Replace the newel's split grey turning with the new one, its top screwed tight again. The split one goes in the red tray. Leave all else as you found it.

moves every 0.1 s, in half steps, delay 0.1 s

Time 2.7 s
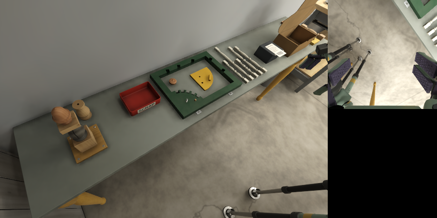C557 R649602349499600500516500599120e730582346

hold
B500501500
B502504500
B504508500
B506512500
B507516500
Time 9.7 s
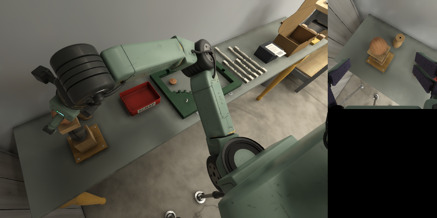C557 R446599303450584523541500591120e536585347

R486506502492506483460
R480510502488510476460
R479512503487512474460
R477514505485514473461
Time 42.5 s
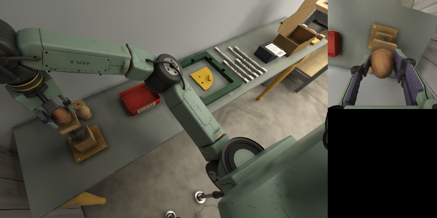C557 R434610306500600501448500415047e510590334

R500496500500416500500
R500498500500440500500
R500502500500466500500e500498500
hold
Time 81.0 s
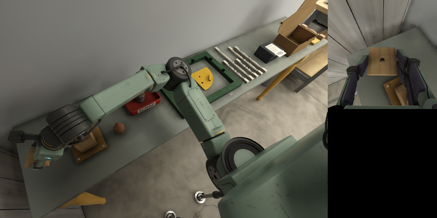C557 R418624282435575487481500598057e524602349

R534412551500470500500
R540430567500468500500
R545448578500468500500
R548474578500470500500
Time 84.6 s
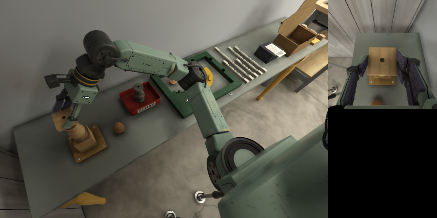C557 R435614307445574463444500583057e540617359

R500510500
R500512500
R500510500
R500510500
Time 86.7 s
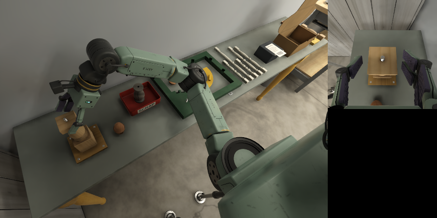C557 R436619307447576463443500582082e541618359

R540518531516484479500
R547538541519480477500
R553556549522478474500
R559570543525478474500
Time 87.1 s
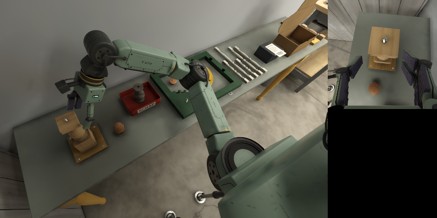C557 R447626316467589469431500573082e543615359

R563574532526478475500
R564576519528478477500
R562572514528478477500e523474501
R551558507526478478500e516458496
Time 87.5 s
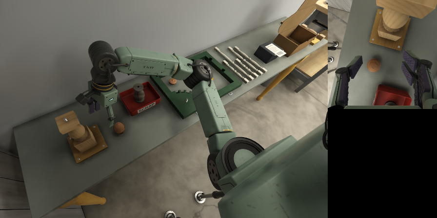C557 R460642321487598484420500561082e548613360

R539542504526480481500e505446490
R525526501523482484500e496444487
R513512502517488489500e492458488
R506504500509494495500
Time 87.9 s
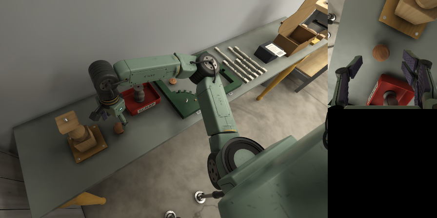C557 R466648322499600498414500551082e548603358

hold
hold
R499500499
hold
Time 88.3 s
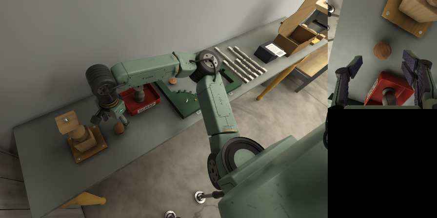C557 R466649322500600500413500549082e548603358

hold
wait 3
R499516499
R499536499
R500556500
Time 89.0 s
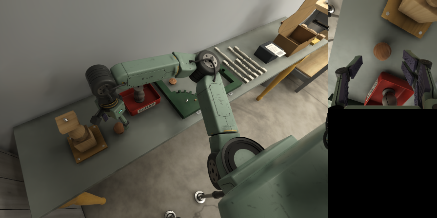C557 R466651321500600500413500549082e547604358

R500566503
R500558500
R500542500
R500522500
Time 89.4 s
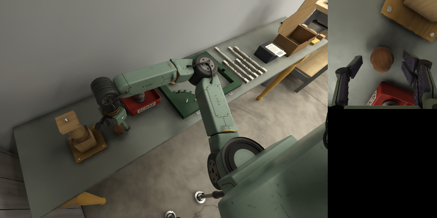C557 R466663321500600500413500549082e548610360

hold
hold
R500498500500500500460
R500500500500500500460
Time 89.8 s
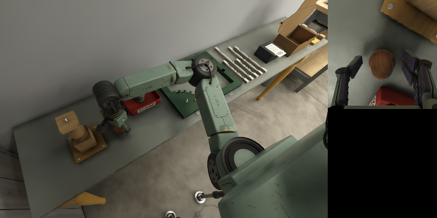C557 R466665321500600500413500549082e548610360

R500500500500500500460
R500500500500500500463
hold
hold
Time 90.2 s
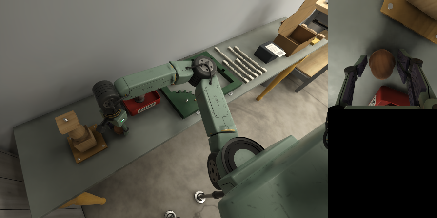C557 R466665322500600500413500549054e548610360

hold
hold
hold
hold
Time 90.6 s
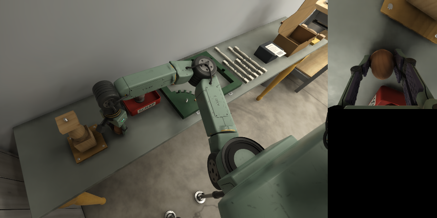C557 R466665322500600500413500549047e548610360

hold
hold
R502488496500494500500
R505474490500488500500
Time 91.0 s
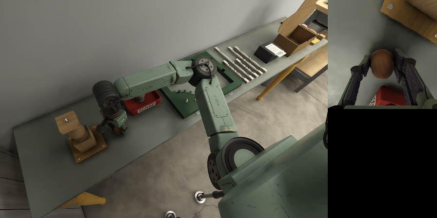C557 R466665321500600500413500549047e548610360

R508456485500478500500
R508438479500470500500
R508420471500460500500
R506408465500454500500
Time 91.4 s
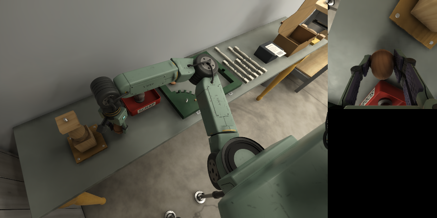C557 R468654318500600500405500532047e547605358

R504402461500450500500
R502400458499448499500
R494404459500446497500
R487406460501446499500e463450469
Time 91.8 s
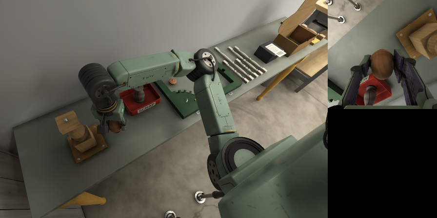C557 R468633309500600500400500495047e541597354

R474408464500444500500e462442462
R461412470500444500500e451452459
R441424484500448500500
R422434493500448500500
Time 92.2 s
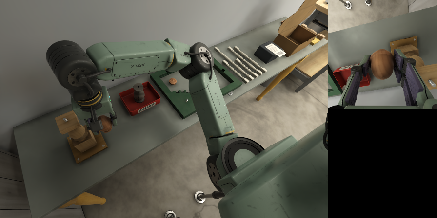C557 R462614302500600500410500456047e530587346

R409452502500450500500
R406468511501454501500e434484447
R413488515501460501500e447486451
R427504519503468503500e459498465
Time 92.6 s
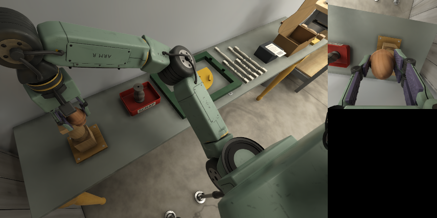C557 R441604303501600499434500425047e515584335

R447516517503478503500
R468520513500488503500
R486514508500494503500
R496506504
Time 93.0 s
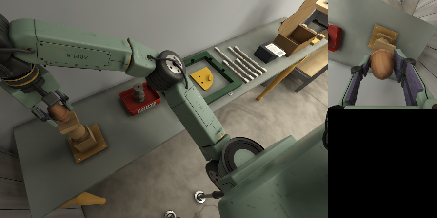C557 R434607306500600500443500418047e510586332

hold
hold
hold
R500502500
R499504501
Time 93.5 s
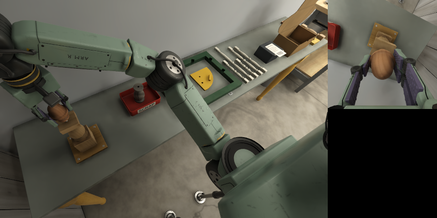C557 R434607306499600500443500417047e511586332

R499508501
R500510500
R500512500
R500512500
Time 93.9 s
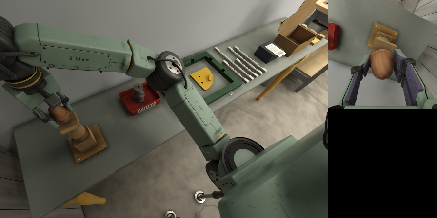C557 R433609306499600500443500418047e511587333

R500510500
R500510500
hold
hold
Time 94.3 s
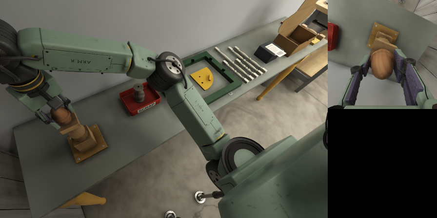C557 R434611306499600500443500418047e511588334

R500502500500524500500
R500502500500552500500
R500502500500580500500
R500502500500598500500
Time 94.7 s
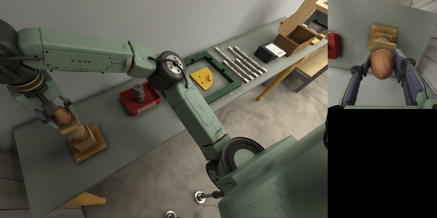C557 R434611306500600500419500442047e512586333

R500502500500604500500
R500502500500608500500
R500502500500610500500
R500502500500610500500
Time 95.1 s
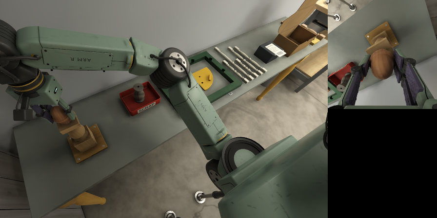C557 R434611306500600500401500516047e514582332

R500502500500608500500
R499502499500606500500e503494497
R500502500500610500500
R499502499500608500500e503494497
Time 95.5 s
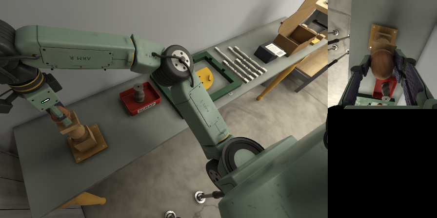C557 R434611306500600500442500582047e515580331

R500502500500610500500e499504501
R499502501500610500500
R499502501500610500500e499506501
R497502500500608500500
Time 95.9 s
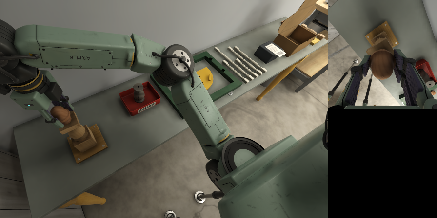C557 R434611306500600500518500598047e515580331

R497502500500610500500e499504501
R499502501500610500500e498504504
R499502501500608500500e501500501
R499502501500610500500e500504503
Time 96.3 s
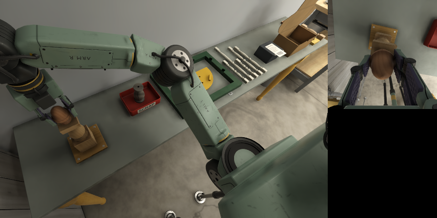C557 R434611306500600500583500555047e515580331

R499502501500608500500
R499502501500610500500e499504501
R499502501500608500500e499504501
R499502501500606500500
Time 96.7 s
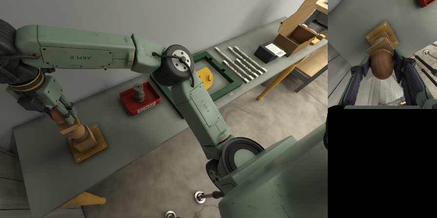C557 R434611306500600499598500479047e515580331

R499502501500588500500
R499502501500564500500
R499502501500534500500
hold
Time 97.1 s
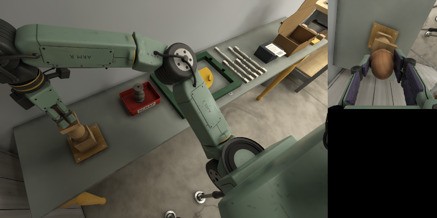C557 R434611306500600499577500436047e517577330

hold
R500500500500500500500
hold
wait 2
R499502501500496500510
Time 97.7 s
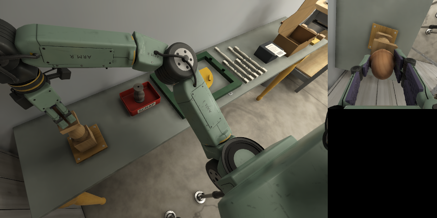C557 R434611306500600499576500435047e517577330

R499502501500488500500
R500502500500470500500
R501500499500448500500
R500500500500422500500
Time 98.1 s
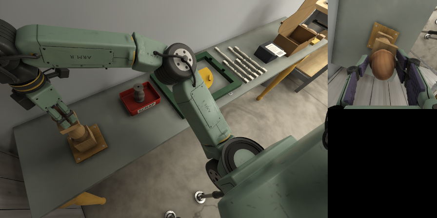C557 R434611306500600499588500453057e516578331

R500502500500404500500
R500502500500394500500
R500500500500394500500
R500500500501394501500
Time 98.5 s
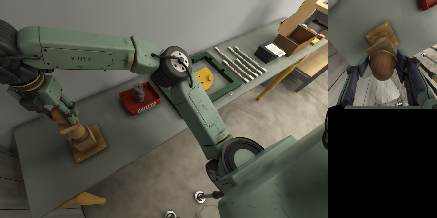C557 R434611306500600499594500533057e514583332

R499500499500394500500
R500500500500392500500
R500500500500396500500
R500500500500394500500
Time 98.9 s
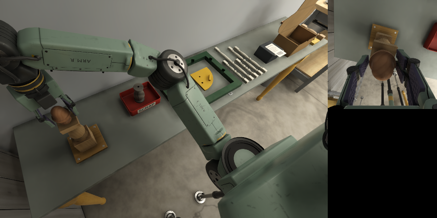C557 R433611306500600500551500586057e512587333

R500500500500394500500
R500500500500392500500
R500500500500392500500
R499500499500394500500
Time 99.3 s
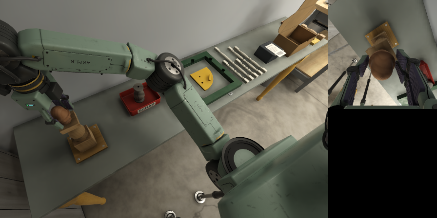C557 R433611306500600500466500594057e510590334

R500500500500394500500
R500500500500396500500e500500500
R500502500500396500500
R500500500500394500500e503498500
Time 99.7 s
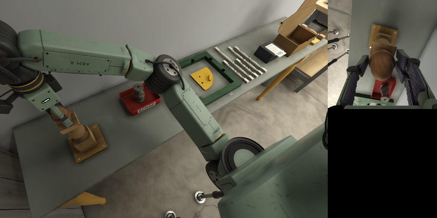C557 R433612306500600500410500543057e509591334

R500500500500392500500
R500500500500394500500e503498500
R500500500500394500500
R500500500500392500500e503498500
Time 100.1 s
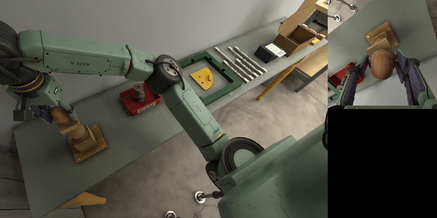C557 R433612306500600500403500477057e509591334

R500500500500392500500
R500500500500394500500e501498501
R500500500500398500500
R500500500500414500500e503498500
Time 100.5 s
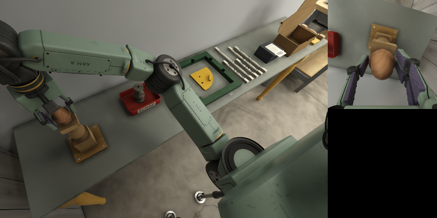C557 R433611306500600500454500411057e509591334

R500502500500438500484
hold
R500500500500500500500
R500500500500528500500
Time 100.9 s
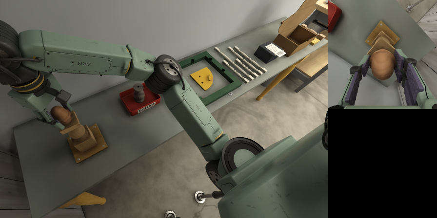C557 R433612306500600500471500404048e509591334

R500500500500552500500
R500500500500576500500
R500500500500596500500
R500500500500604500500
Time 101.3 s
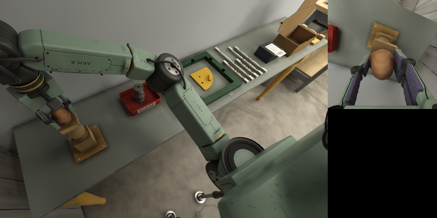C557 R433612306500600500427500431047e511589334

R500500500500608500500
R500500500500608500500
R500500500500608500500
R500500500500608500500
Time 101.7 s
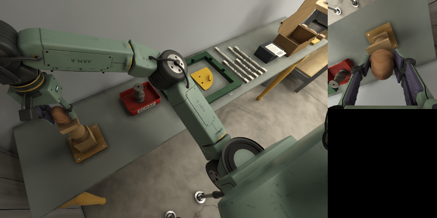C557 R434612306500600500400500502047e513585333

R499500499500608500500
R499500499500608500500
R499500499501606499500
R499500499501606499500e503490494
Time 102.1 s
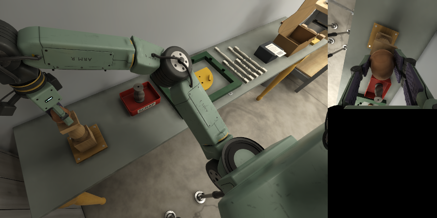C557 R434612306500600500439500579047e515581332

R499500499500606500500
R497500500500606500500e503494497
R497500500500606500500e499504501
R497500500500608500500
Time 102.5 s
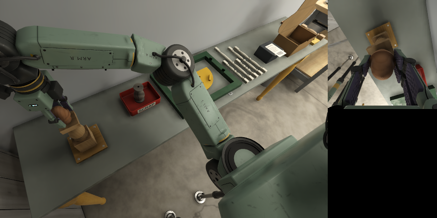C557 R434612306501600500512500599047e515580331

R497500500500608500500e499506501
R497500500501606501500
R497500500500608500500e499506501
R499500501500608500500e497506503
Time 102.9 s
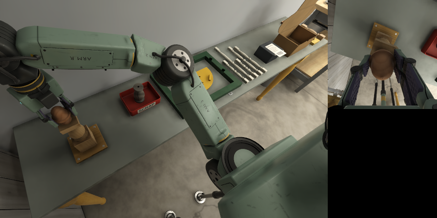C557 R434612306500600500573500569047e515580331

R499500501500606500500
R499500501500606500500e500500500
R499500501500606500500e499502501
R499500501500606500500e499504501
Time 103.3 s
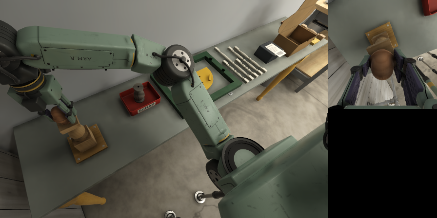C557 R434612306500600499600500497047e515580332

R499500501500602500500e497502500
R499500501500586500500
R499500501500562500500
R499500501501534499500
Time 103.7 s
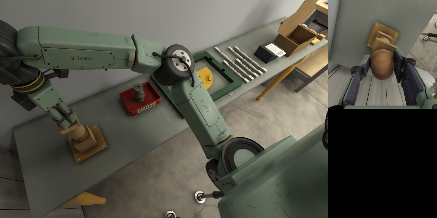C557 R433612306500600499580500440047e516579331

hold
hold
hold
R499500501500496500510
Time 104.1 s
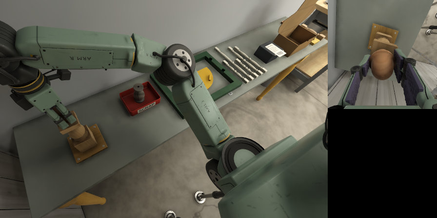C557 R433612306500600500576500435047e516579331

R499500501500488500500
R500500500500470500500
R501500499500448500500
R501500499500422500500
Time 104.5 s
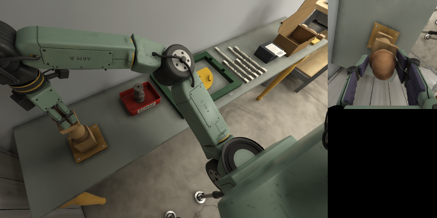C557 R433612306500600500588500453057e515580331

R500502500500404500500
R500500500500396500500
R500500500500394500500e486526508
R500500500500394500500
